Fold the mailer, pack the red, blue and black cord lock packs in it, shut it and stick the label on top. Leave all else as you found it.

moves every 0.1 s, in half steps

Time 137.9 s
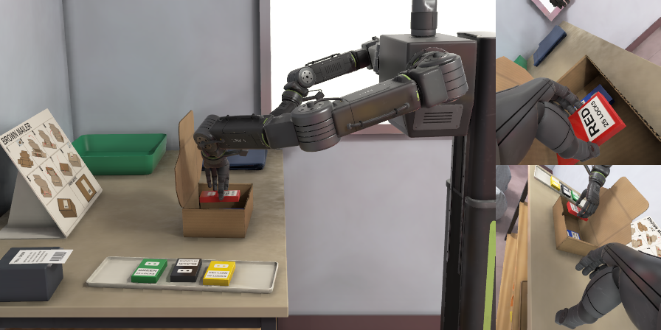C515 R525617774497600496434495425062t513502604i517576606m503577605r489577602l477578590e605559828 L482633693500600500495500400050t511495604i518433605m503433605r489432602l477436591e537577627

hold
hold
L504530500
L504560500
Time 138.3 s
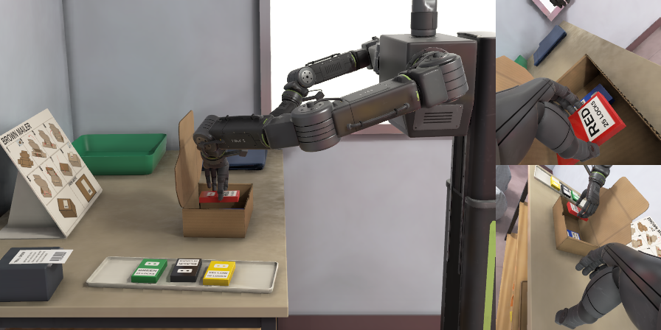C515 R525617774497600496434495425062t513502604i517576606m503577605r489577602l477578590e605559828 L482634693500600500495500400050t511495604i518433605m503433605r489432602l477436591e537578628

L504586500
L504588502
L504572500
L504552500t500487500i500506500m500504500
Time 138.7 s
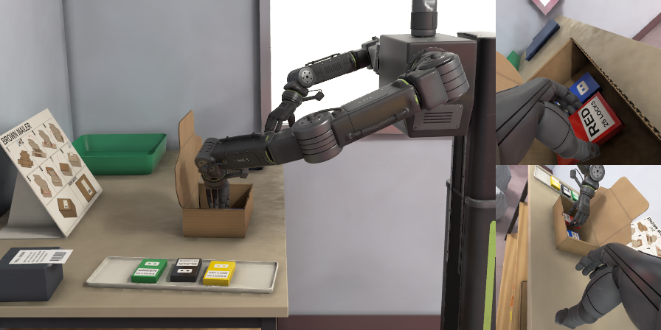C515 R525617774497600496434495425062t513502604i517576606m503577605r489577602l477578590e605559828 L482649694501600500495500400050t511495604i518433605m503433605r489432602l477436591e539585633

L504528498t500496500i500502500m500501500r500501500
Lt500501500i500499500m500499500r500499500l500499500
Lt500501500i500499500m500499500r500498500l500498500
Lt500501500i500498500m500498500r500498500l500497500
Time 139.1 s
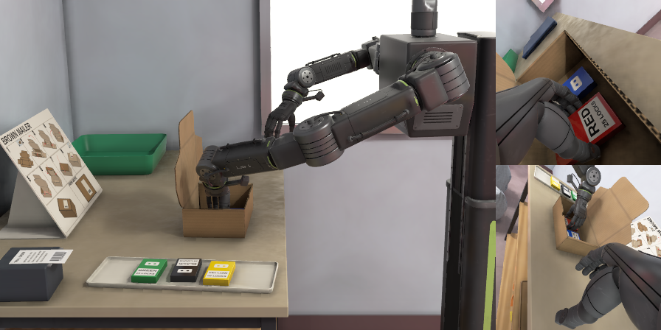C515 R525617774497600496434495425062t513502604i517576606m503577605r489577602l477578590e605559828 L482652694500600500495500400054t511497604i518431605m503431605r489431602l477436591e540587635

Lt500502500i500498500m500497500r500497500l500497500
Lt500505500i500493500m500493500r500493500l500495500
Lt501503500i500493500r500493500l500490500
Lt501500500l500490499
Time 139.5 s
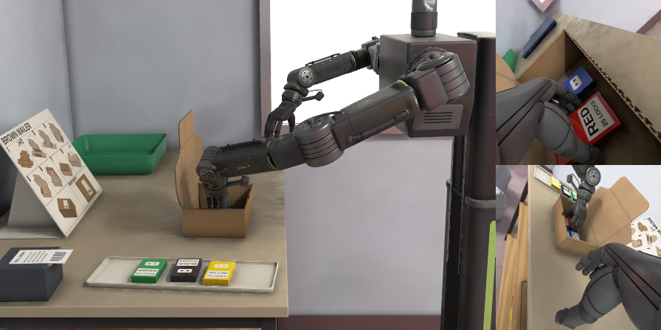C515 R525617773497600496434495425062t513502604i517576606m503577605r489577602l477578590e605559828 L482652694500600500495500400063t512501604i518425606m503425605r489425603l476428592e540587635

Lt501497500
hold
Ll500498499
hold
hold
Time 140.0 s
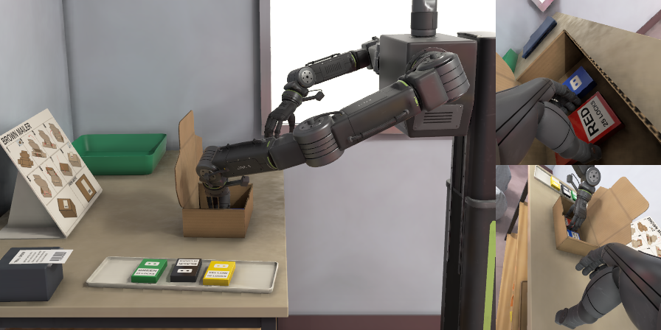C515 R525617773497600496434495425062t513502604i517576606m503577605r489577602l477578590e605559828 L482652694500600500495500400062t512498604i518424606m503424605r489423602l477425592e540587635

L504456498e492476480
L506416496e491456458
L510388480500498500500e493444436
L517390460500492500500e503446420
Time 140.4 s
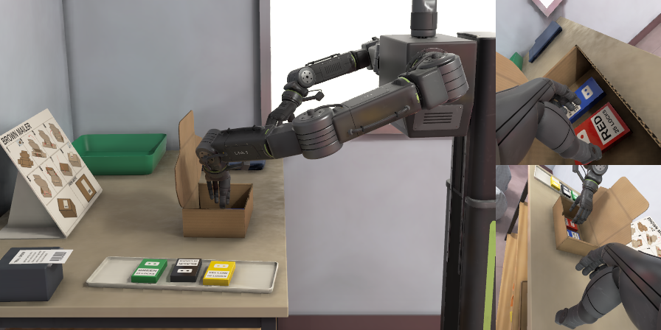C515 R525617774497600496434495425062t513502604i517576606m503577605r489577602l477578590e605559828 L483639692500600500496500400062t512498604i518424606m503424605r489423602l477425592e538582629

L515418428502482500500e517458406
L511450402502470500500
L506476382502460498500
L502488376500456498500
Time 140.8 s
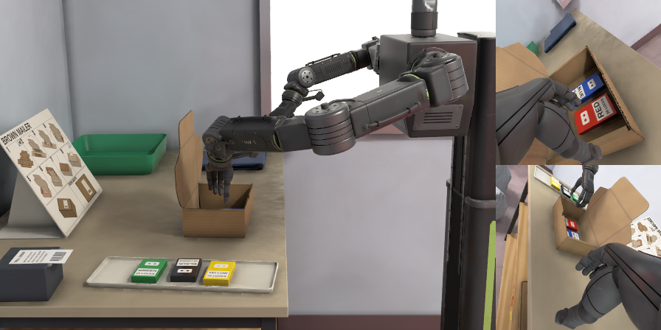C515 R525617773497600496434495425062t513502604i517576606m503577605r489577602l477578590e605559828 L485631676500600500514500401062t512498604i518423606m503424605r489423602l477425592e543576611

L502492374500456498500
L502494376500456500500e551484421
L495496394500454500500
L487500414500454500500
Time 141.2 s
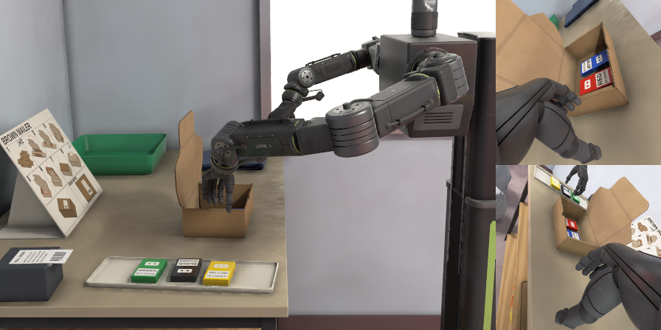C515 R525617773497600496434495425062t513502604i517576606m503577605r489577602l477578590e605559828 L484630656500600500540500408062t512498604i518423606m503424605r489423602l477425592e552573597

L479502436500454500500
L475502446500456500500
L475502450500456500500
L475502452500454500500
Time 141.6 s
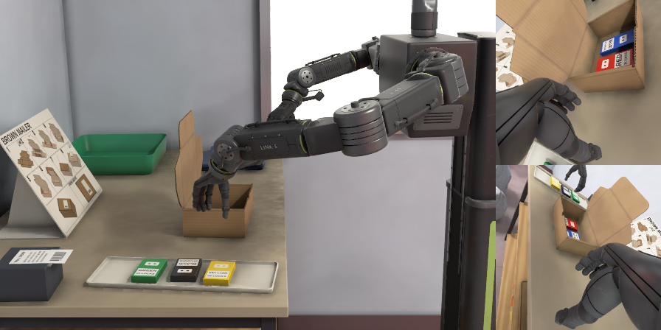C515 R525617773497600496434495425062t513502604i517576606m503577605r489577602l477578590e605559828 L479631647500600500563500422062t512498604i518423606m503424605r489423602l477425592e556572592

L475502452500454500500
L473504452500454500500
L473504452500454502500e500490496
L473502452498454502500e498490498
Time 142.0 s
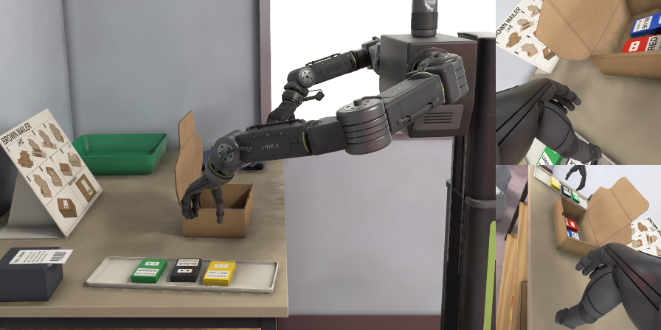C515 R525617773497600496434495425062t513502604i517576606m503577605r489577602l477578590e605559828 L474631638500600501582500442062t512498604i518423606m503424605r489423602l477425592e557571591

L473502452498456502500e500488498
L473502452500456500500
L473502450500454500500
L473502450500454500500
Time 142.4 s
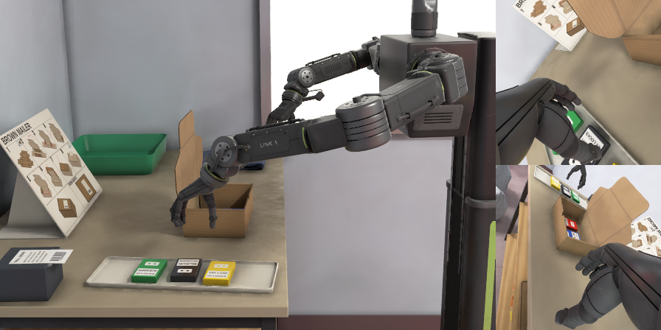C515 R525617773497600496434495425062t513502604i517576606m503577605r489577602l477578590e605559828 L469632630500600501594500466062t512498604i518423606m503424605r489423602l477425592e557569591

L475504452498454502500
L475510450498456502500
L483538444500464502500
L489564440500474500500
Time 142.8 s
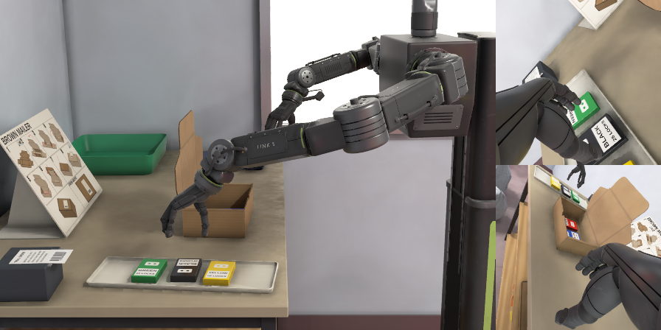C515 R525617773497600496434495425062t513502604i517576606m503577605r489577602l477578590e605559828 L465636621500600500599500490062t512498604i518423606m503424605r489423602l477425592e556570592

L499558454
L500532476
L502510492
hold
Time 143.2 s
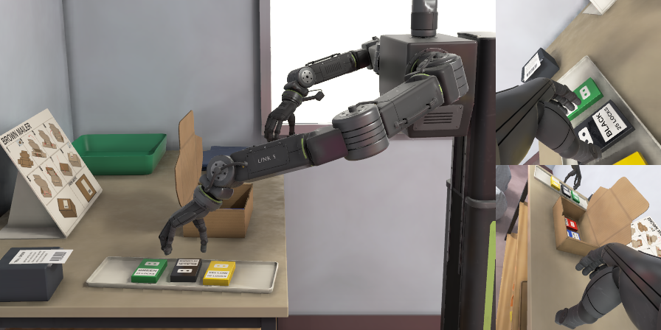C515 R525617773497600496434495425062t513502604i517576606m503577605r489577602l477578590e605559828 L465642616500600500600500494062t512498604i518423606m503424605r489423602l477425592e556574593

hold
hold
hold
L502522500
L502544502
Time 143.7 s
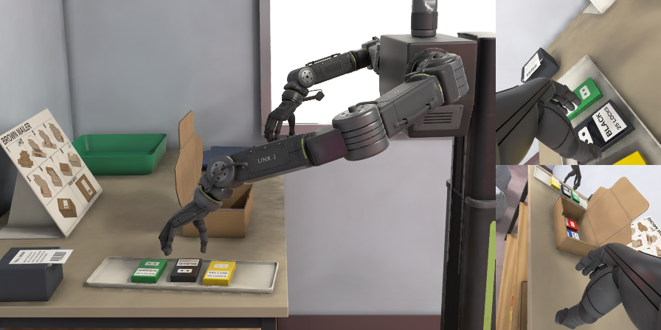C515 R525617773497600496434495425062t513502604i517576606m503577605r489577602l477578590e605559828 L465643616500600500600500494062t512498604i518423606m503424605r489423602l477425592e556574593

L502552502e488520520
L502542500
L502532500
L504526498
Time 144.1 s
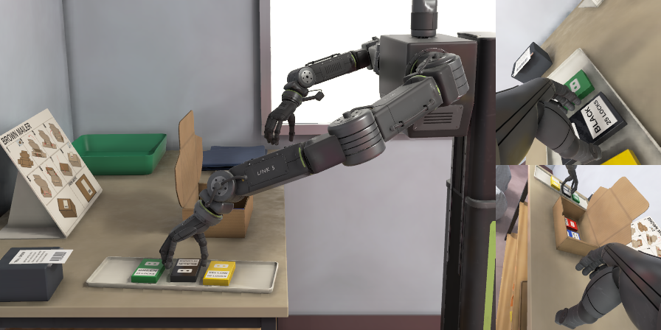C515 R525617773497600496434495425062t513502604i517576606m503577605r489577602l477578590e605559828 L465651617500600500600500494062t512498604i518423606m503424605r489423602l477425592e554577596

hold
L502508500
hold
Lt500496500i500502500m500503500r500502500l499502500
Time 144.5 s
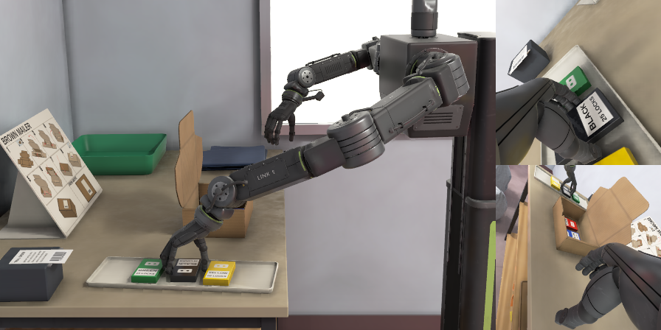C515 R525617773497600496434495425062t513502604i517576606m503577605r489577602l477578590e605559828 L465653617500600500600500494062t512498604i518423606m503424605r489423602l477425592e554579597

Lt500494500i500504500m500505500r500504500l499504500
Lt500494500r500504500l500503500
Lt500495500i500504500m500505500r500504500l500500499
Lt500499500i500504500m500501500r500505500l499498498
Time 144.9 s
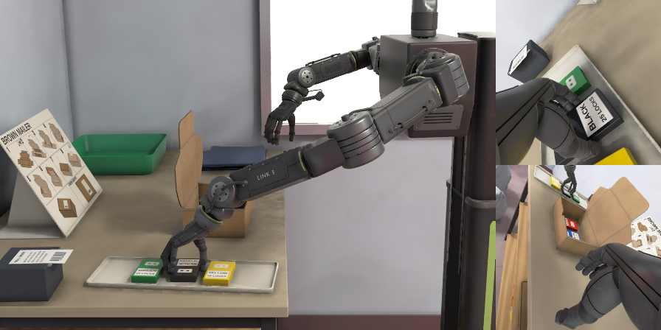C515 R525617773497600496434495425062t513502604i517576606m503577605r489577602l477578590e605559828 L465653617500600500600500494053t513493604i518427606m503428605r489427602l478432593e554579597

Li500504500r500505500
Lt500497500i500500499m500501500r500505500l499494498
Lt500489500i500502500m500503500r500500499l500498499
Lt501483499i500505500m500504499r500501500l500501500
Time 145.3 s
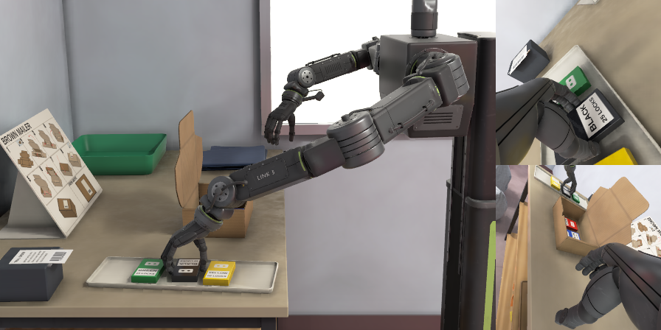C515 R525617773497600496434495425062t513502604i517576606m503577605r489577602l477578590e605559828 L465653617500600500600500494052t513494604i518429605m503429606r489430602l477427591e554579597

Lt500482498i500507500m500504499l500502500
Li500508500m500506499l500502500
Li500509499
Ll500502500
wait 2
L502476500i500508500l500502500
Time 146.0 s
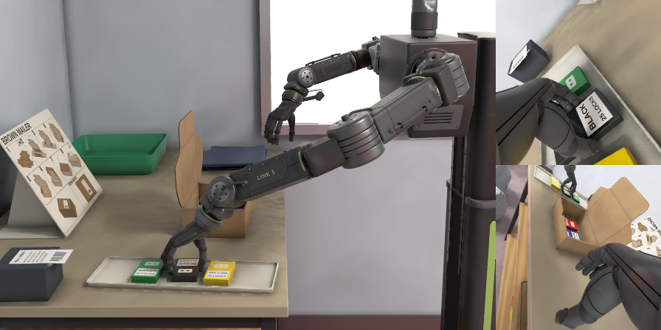C515 R525617773497600496434495425062t513502604i517576606m503577605r489577602l477578590e605559828 L465653617500600500600500494050t513492604i518429605m503429605r489429603l477431592e554579597

L502452502500502500500
L504420512500508500500
L508406526500516500500
L516420538500528500500
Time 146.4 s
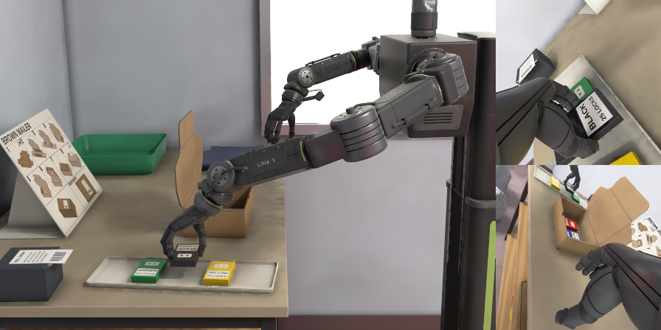C515 R525617773497600496434495425062t513502604i517576606m503577605r489577602l477578590e605559828 L465643619500600500599500490050t513491604i518429605m503429605r489429603l477433592e556574593

L525450546500540500500
L531474548500546500500
L531484548502550500500
L531484548502550500500e502494496
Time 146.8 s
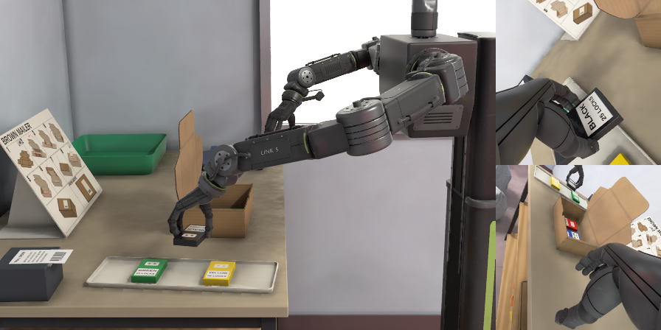C515 R525617773497600496434495425062t513502604i517576606m503577605r489577602l477578590e605559828 L469636626500600499594500466050t513491604i518429605m503429605r489429603l477433592e557571591

L531486550502550500500
L533484550500550500500
L533484550500550500500
L531486548502548500500
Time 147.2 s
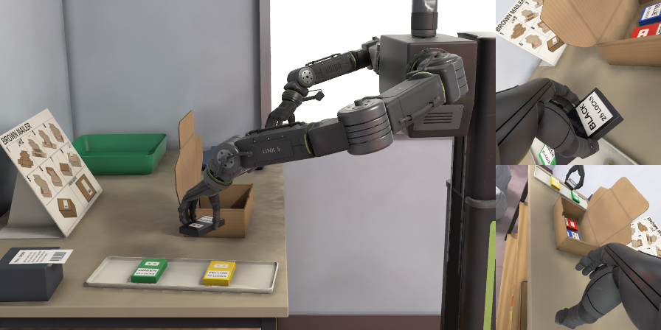C515 R525617773497600496434495425062t513502604i517576606m503577605r489577602l477578590e605559828 L474633635499600499580500440050t513491604i518429605m503429605r489429603l477433592e558571590

L531486548502548498500
L531486548502548498500
L531486548500550500500
L531486548500550500500
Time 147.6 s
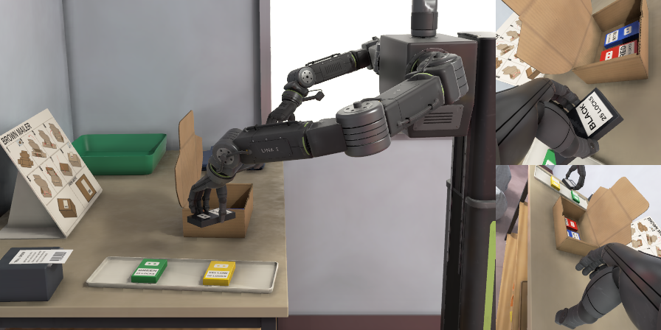C515 R525617773497600496434495425062t513502604i517576606m503577605r489577602l477578590e605559828 L479631643500600500560500420050t513491604i518429605m503429605r489429603l477433592e557572592

L531486550500548500500t499484498m501506499r501502499
L527488564500546500500e474500528
L521490584502542500500
L513492604502538500500
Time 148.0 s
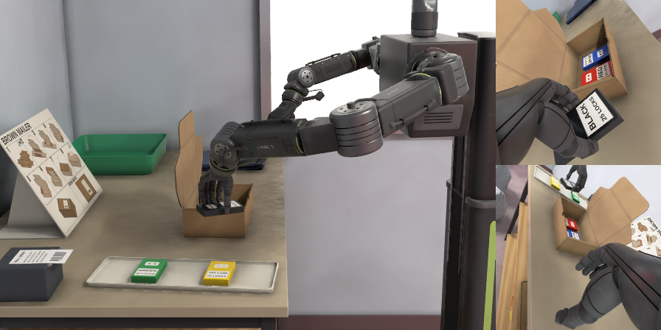C515 R525617773497600496434495425062t513502604i517576606m503577605r489577602l477578590e605559828 L484629654499600500535500406050t512491604i518429605m504429605r490429602l477433592e553573595

L508494620500534498500
L504496630500534498500
L504496634500534500500e445504591
L506496634502532500500e447504599
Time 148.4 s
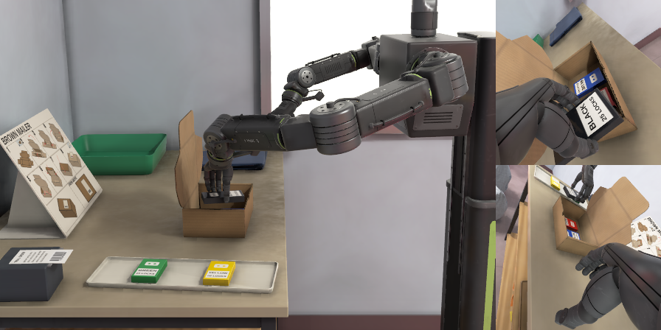C515 R525617773497600496434495425062t513502604i517576606m503577605r489577602l477578590e605559828 L484629676501600500515500401050t512491604i518429605m504429605r490429602l477433592e544574609

L504500632500532502500e455504605
L498514626500528502500e460514618
L491528614500524502500e470520624
L493526576e481516590
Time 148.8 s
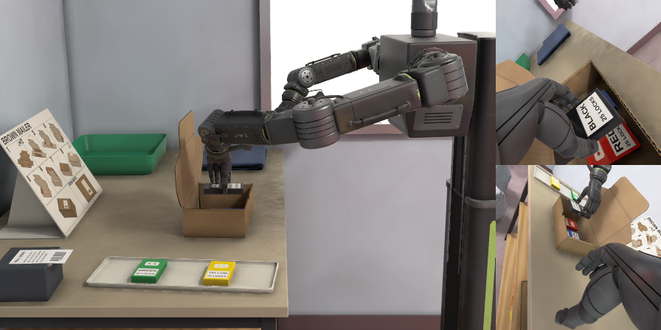C515 R525617774497600496434495425062t513502604i517576606m503577605r489577602l477578590e605559828 L484631698501600500498500400050t512491604i518429605m504429605r490429602l477433592e537576628

L498516538
L502504508502502502500
hold
hold
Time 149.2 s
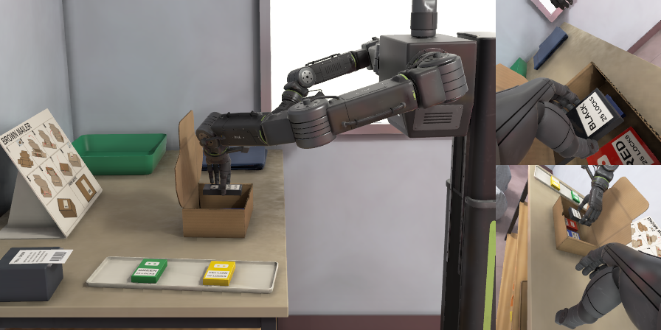C515 R525617773497600496434495425062t513502604i517576606m503577605r489577602l477578590e605559828 L483633703500600500494500400050t512491604i518429605m504429605r490429602l477433592e536577633

L502498498500500500500
hold
Lt501484498m500506499r500503500
L502512498
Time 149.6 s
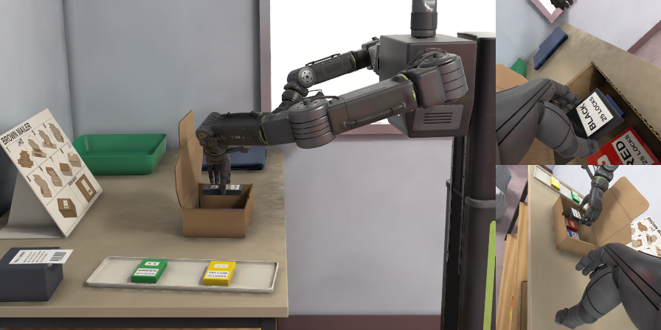C515 R525617774497600496434495425062t513502604i517576606m503577605r489577602l477578590e605559828 L483633703500600500494500400050t512491604i518429605m504429605r490429602l477433592e536577634

L502536498
L502560498
L500572498
L500568498
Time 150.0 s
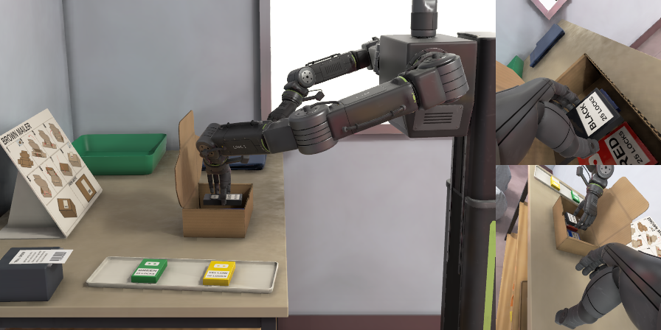C515 R525617773497600496434495425062t513502604i517576606m503577605r489577602l477578590e605559828 L483641703500600500494501400050t513491604i518429605m504429605r490429602l477433592e537582637

L502554498
L504536498t500492500i500504500m500503500r500501500
Lt499500500i500501500m500501500r500500501
Lt500501500i500499500m500499500r500499500l500499500
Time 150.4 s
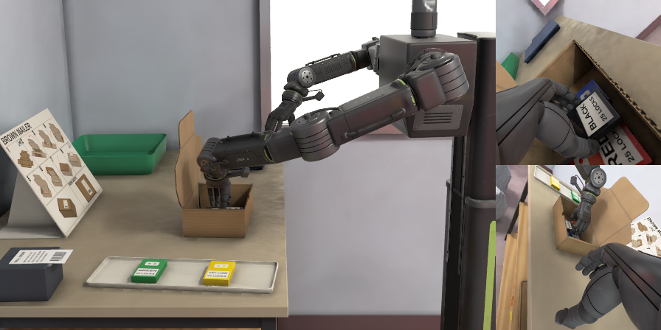C515 R525617774497600496434495425062t513502604i517576606m503577605r489577602l477578590e605559828 L483649703500600500494500400051t513493604i518429605m504429605r490429602l477433592e538586640

Lt500501500i500498500m500498500r500498500l500498500
Lt500501500i500497500m500497500r500497499l500497500
Lt500502500i500497500m500497500r500497500l500496500
Lt500504500i500496500m500496500r500496500l501494500
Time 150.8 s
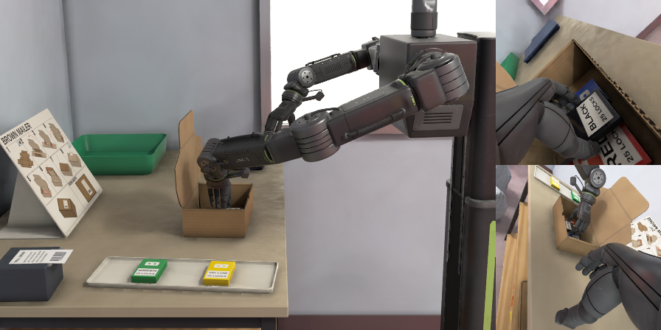C515 R525617774497600496434495425062t513502604i517576606m503577605r489577602l477578590e605559828 L483649703500600500494500400056t513495604i518426605m503426605r489426602l477430592e538586640

Li500498500l500492499
hold
hold
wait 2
R464496488498516502500t500495500i500506499m500505500r500505500l500504498 L504504498
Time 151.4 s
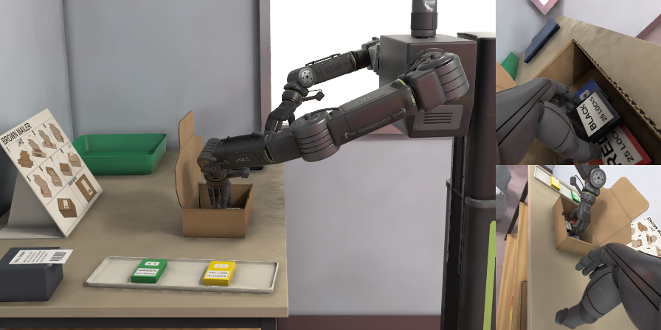C515 R525617773497600496434495425062t513502604i517576606m503577605r489577602l477578590e605559828 L483649703500600500494500400062t513498604i518424605m503423605r489423602l476422591e538586640

R424492477498530506500t500489499i500511499m500511500r500509500l499508496 L504510498
R394490469496542508500t500489499i500512499m500512500r500512500l499509496 L504514498
R384488465496546508500 L502514498502500500500
R382488462494546510500 L504514496
